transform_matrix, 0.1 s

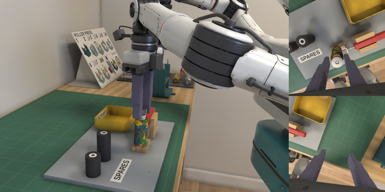R 378 -410 205, 0 0 -100, 0 -100 0, 60. L 438 -119 129, 0 0 -100, -48 -88 0, 38. Camera 450 551 393, -3 -95 -31, -100 1 4
right matrix: 1.000 -0.001 0.001 0.378 -0.001 -1.000 0.000 -0.410 0.001 0.000 -1.000 0.205; gripper: 0.060
left matrix: 0.875 -0.484 -0.004 0.438 -0.484 -0.875 -0.001 -0.119 -0.003 0.003 -1.000 0.129; gripper: 0.038

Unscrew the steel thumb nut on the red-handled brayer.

left matrix: 0.875 -0.484 -0.004 0.437 -0.484 -0.875 -0.001 -0.120 -0.003 0.003 -1.000 0.129; gripper: 0.016
